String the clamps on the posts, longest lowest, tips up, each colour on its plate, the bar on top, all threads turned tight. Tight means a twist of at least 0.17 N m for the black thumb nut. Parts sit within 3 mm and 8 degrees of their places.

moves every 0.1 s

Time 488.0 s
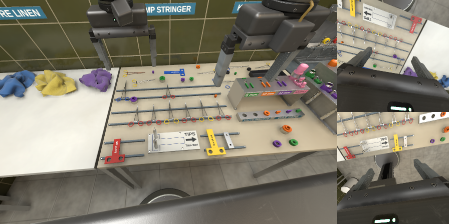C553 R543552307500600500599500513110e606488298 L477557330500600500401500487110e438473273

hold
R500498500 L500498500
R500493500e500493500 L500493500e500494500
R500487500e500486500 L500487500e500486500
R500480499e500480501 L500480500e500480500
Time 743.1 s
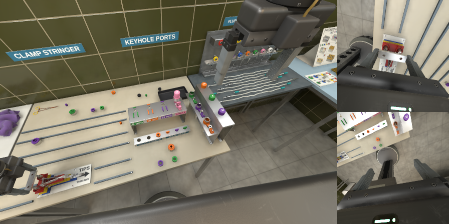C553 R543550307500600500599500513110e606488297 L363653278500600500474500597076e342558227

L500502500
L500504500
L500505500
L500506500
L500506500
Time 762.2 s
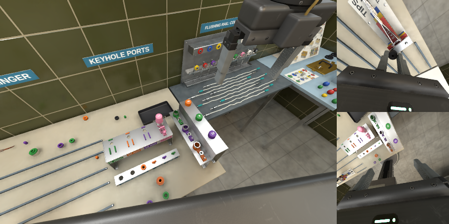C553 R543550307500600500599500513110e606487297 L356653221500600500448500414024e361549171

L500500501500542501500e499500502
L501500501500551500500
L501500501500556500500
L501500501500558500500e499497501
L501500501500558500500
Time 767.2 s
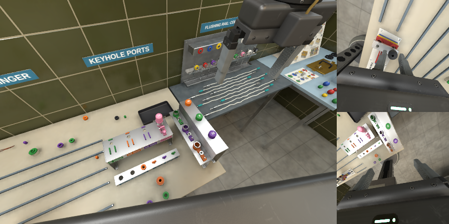C553 R543549307500600500599500513110e606487297 L357654221500600500431500573034e360547172

L500500500500444500500
L500500500500444500500e501502498
L501500500500445500500
L501500500500444500500e501503498
L500500500500444500500
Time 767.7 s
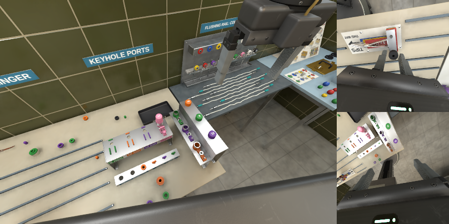C553 R543550307500600500599500513110e606487297 L357654221500600500402500483034e360548172

L500500500500444500500e501504498
L500500500500444499500
L501500500500444499500e501505499
L500500500500446500500
L500500500500455500500
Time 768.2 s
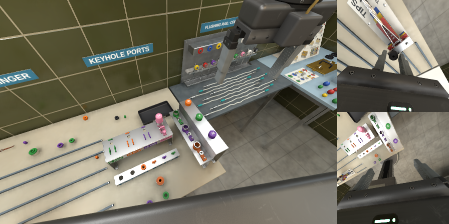C553 R543549307500600500599500513110e606487297 L357654221500600500459500409034e361549171

L500499500500468500485
L500500501500492500500e500501499
L500500501500517500500
L501500502500539500500e500500499
L501500502500551500500
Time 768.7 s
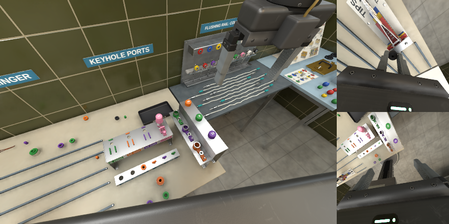C553 R543550307500600500599500513110e606487297 L357654221500600499444499417024e360550171

L501500502501556500500
L501500502501556500500e500500501
L501500502500557500500
L501500502500557499500
L501500502500557499500e499499501
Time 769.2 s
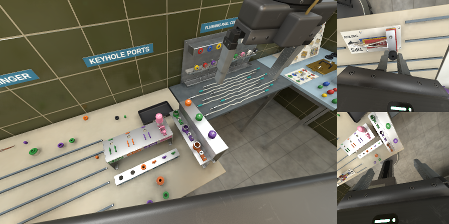C553 R543549307500600500599500513110e606487297 L357654221500600500400500500024e360548172

L501500502500557500500
L501500502501557500500
L502500502501557499500e500498500
L502500502500558499500
L502500502500557500500e499500502
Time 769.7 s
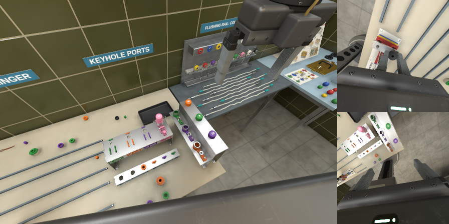C553 R543550307500600500599500513110e606487297 L356654221500600500445500584024e360547173

L502500502500558500500
L502500502500558499500
L502500502500558499500e498499503
L502500502500557499500
L502500502500557499500e499500501
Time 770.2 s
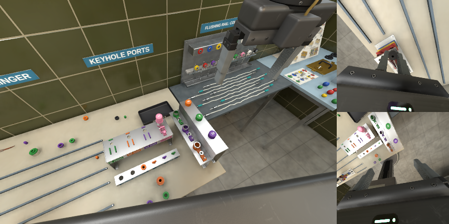C553 R543550307500600500599500513110e606487297 L356654221500600500541500591024e359546174

L502500501500558499500
L502500501500557500500
L502500501500557500500e499499502
L502500501500557499500
L502500501500558499500
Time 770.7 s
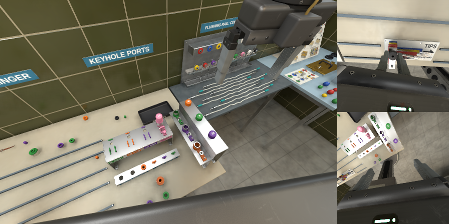C553 R543550307500600500599500513110e606487297 L357654221500600499597501526024e359545174

L502500501500558499500e499498501
L501500501500557499500
L501500501500557499500e500498499
L501500501500556499500
L501500501500546499500
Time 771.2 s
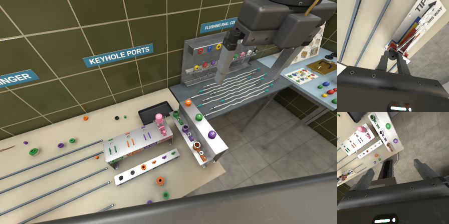C553 R543550307500600500599500513110e606487297 L357654221500600500568500427024e358544175

L501500501500535500500e500500500
L501500501500520500500
hold
hold
hold
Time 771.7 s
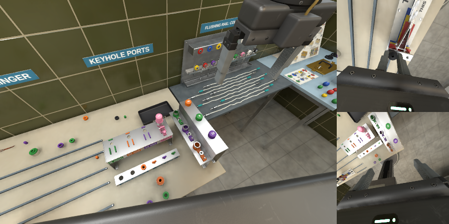C553 R543550307500600500599500513110e606487297 L357654221499600500548500412024e358544175

L501500501500488499510
L501500501500474499509
L500500501500460500500e500501499
L500500500500450500500
L500500500500445500500e501503498
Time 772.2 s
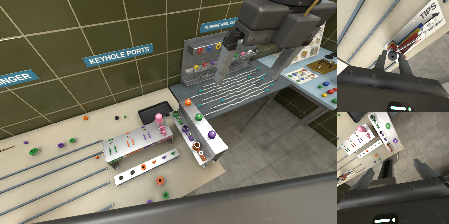C553 R543550307500600500599500513110e606487297 L357655221500600500585500447033e358544175

L500500499500445500500
L500500500500444500500e502504496
L500500500500444500500
L500500500500444500500
L500499500500445500500e501503499
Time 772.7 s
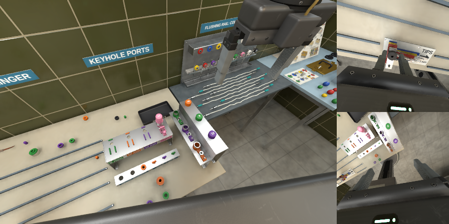C553 R543550307500600500599500513110e606487297 L357654221500600500586500551033e359545174

L500499500500444500500
L501500500500445500500e501505499
L501500500500445500500
L500500500500445500500e501502498
L500500500500443500500
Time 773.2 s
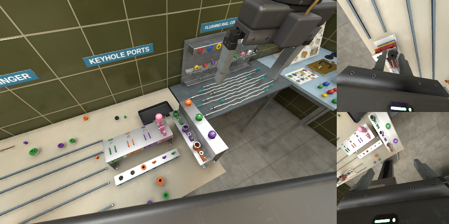C553 R543550307500600500599500513110e606487297 L357654221500600500505500600033e359546173

L500500500499443500500e500504499
L500500500499445500500
L500500500500445500500
L500500500500445500500e501502498
L500500500500444500500
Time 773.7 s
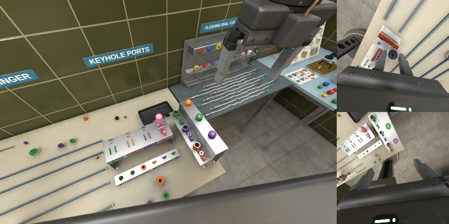C553 R543550307500600500599500513110e606487297 L357655221500600500419500559033e360548173

L500500500500444500500e502503496
L500500500500445500500
L500500500500444500500e501505499
L501500500500444500500
L501499500500444500500e502504497
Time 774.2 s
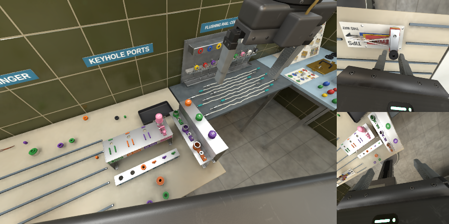C553 R543549307500600500599500513110e606487297 L357654221500600500403500474033e360549172

L500499500500444500500
L500500500500444500500
L500500500500446500500e501503498
L500500500500454500500
L500500500500467500486
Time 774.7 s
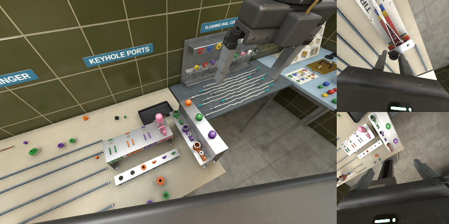C553 R543549307500600500599500513110e606487297 L357654221500600500469500405033e361550171

L500500499500493500500
L500500500500517500500
L500500500500538500500e500500500
L501500502501550500500
L501500502501556500500e500500501
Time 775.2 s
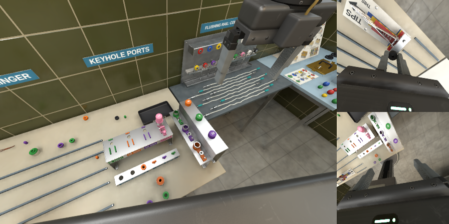C553 R543550307500600500599500513110e606487297 L357654221499600500428500430024e361550171

L501500502500557499500
L501500502500557499500e499499501
L501500502500557500500
L501500502500557500500
L501500502500557500500e499498501
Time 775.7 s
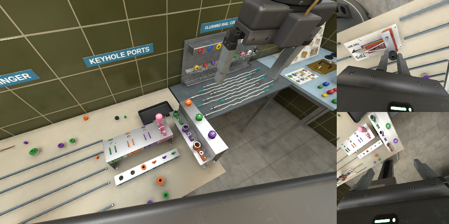C553 R543550307500600500599500513110e606487297 L356654221500600500401500512024e360548172

L501500502500556499500
L502500502501556499500e500499500
L502500502501557499500
L502500502500557500500e499500502
L502500502500557500500
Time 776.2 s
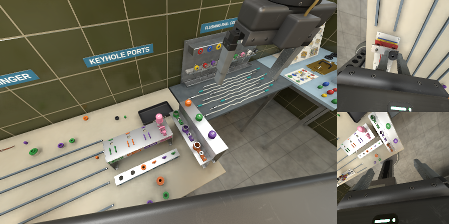C553 R543550307500600500599500513110e606487297 L356655221500600500455500589024e360547173

L502500502500558499500
L502500502500557499500e498498503
L502500502500557499500
L502500502500557500500e499499501
L502500501500557500500
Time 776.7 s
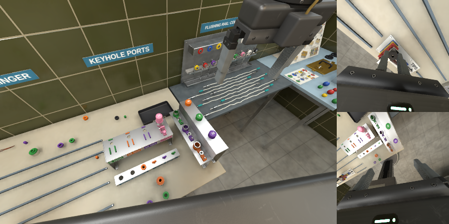C553 R543549307500600500599500513110e606487297 L356654221499600500559501581024e359546174

L502500501500556499500e499499501
L502500501500558499500
L502500501500557499500
L502500501500556499500e499498502
L502500501500556499500
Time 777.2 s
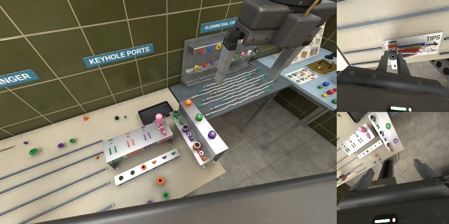C553 R543550307500600500599500513110e606487297 L357654221500600499600500495024e358544175

L501500501500558499500e500499499
L501500501500558499500
L501500501500556500500
L501500501500546500500e500499500
L501500501500535499500
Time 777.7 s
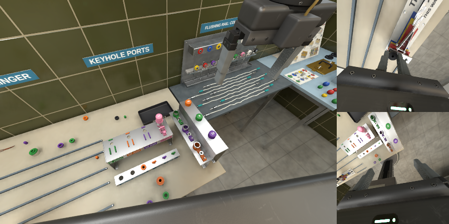C553 R543550307500600500599500513110e606487297 L357655221499600500557500418024e358544176

L501500501500520499500
hold
hold
hold
L501500501500487500510
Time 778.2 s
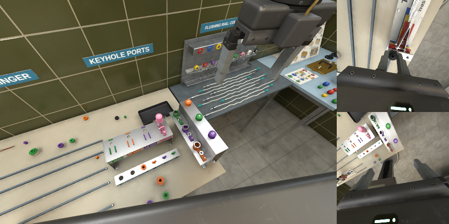C553 R543550307500600500599500513110e606487297 L357655221500600500548500412024e358543176

L501500501500473500500
L501500501500459500500e501502497
L500500501500450500500
L500500500500445500500e501503498
L500500500500444500500
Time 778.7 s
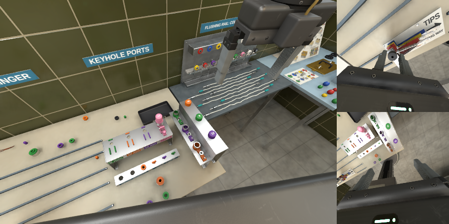C553 R543550307500600500599500513110e606487297 L357655221500600500596500474034e358544175

L500500500500444500500e501503498
L500499500500445500500
L500499500500443500500e502503496
L500500500500443500500
L500500500500445500500e502503496
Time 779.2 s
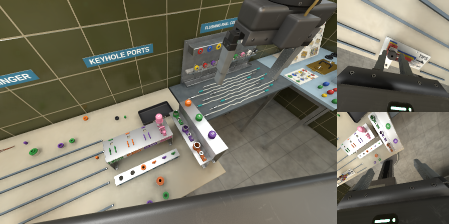C553 R543550307500600500599500513110e606487297 L357655221500600500575500566034e359546174

L500500500500444500500
L500500500500444500500
L501500500500444500500e501504499
L501500500500444500500
L500500500500444500500e501503498
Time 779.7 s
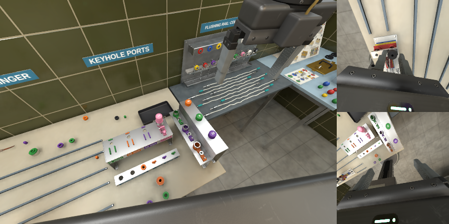C553 R543549307500600500599500513110e606487297 L357654221500600501485500599034e359547173

L500500500499444500500
L500500500499445500500e500504499
L500500500500444500500
L500499500500443500500
L500499499500445500500e501503499
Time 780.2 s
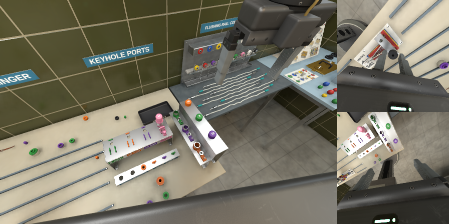C553 R543550307500600500599500513110e606487297 L357655221500600500409500541034e360548172

L500500500500445500500
L500500500500444500500e502505497
L500500500500444500500
L500500500500444500500
L500500500500443500500e501503498
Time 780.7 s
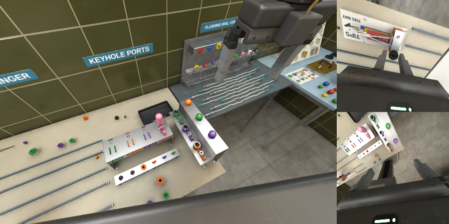C553 R543549307500600500599500513110e606487297 L357654221500600500415500447034e360549172

L500500500500444500500
L500500500500445500500
L501500500500453500500e501502498
L501500500500467500485
L500500500500492500500
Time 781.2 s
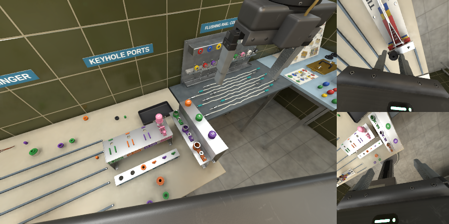C553 R543550307500600500599500513110e606487297 L357655221500600500477500403034e361551171

L500500500500518500500
L500499500500539500500e500499500
L500499502501550500500
L500499502501555500500
L500499502500557500500e499497501
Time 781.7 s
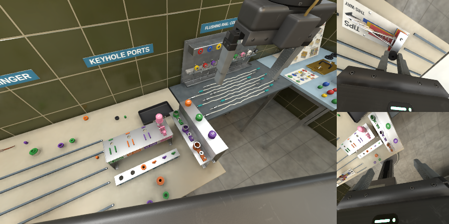C553 R543550307500600500599500513110e606487297 L357655221500600500416500445024e360549172

L501499502500557500500
L501499502500556500500e499500502
L501500502500556500500
L501500503501556500500
L501500503501558500500e499498502
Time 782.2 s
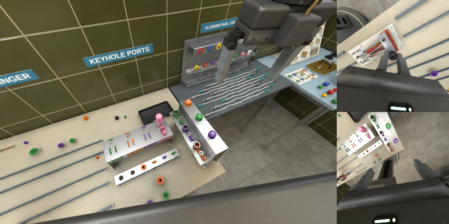C553 R543550307500600500599500513110e606487297 L356655221500600500408500539024e360548173

L502499502500557500500
L502500502500557499500e499499501
L502500502500557499500
L502500502500557499500e499499501
L502499502500557500500
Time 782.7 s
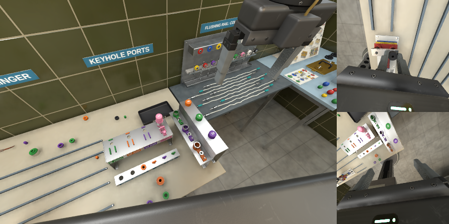C553 R543550307500600500599500513110e606487297 L356655221500600499483501599024e359547173

L502499502500557499500
L502499502500557499500e499498501
L502499502500557499500
L502499501501557500500
L502499501501556500500e501498499
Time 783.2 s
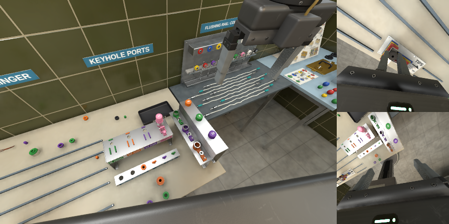C553 R543550307500600500599500513110e606487297 L356655221499600500574500568024e359546174

L502499501500556499500
L502499501500557499500e499499502
L502499501500556500500
L502499501500556500500e500499500
L501499501500556500500
